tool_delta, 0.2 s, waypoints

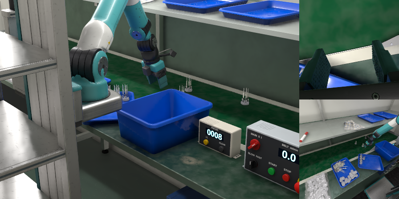R 24 618 1804, 23 96 17, 60 0 -80, 64. Camera 726, -1 36 93, 100 2 0

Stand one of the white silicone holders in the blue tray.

R518517535500505501500
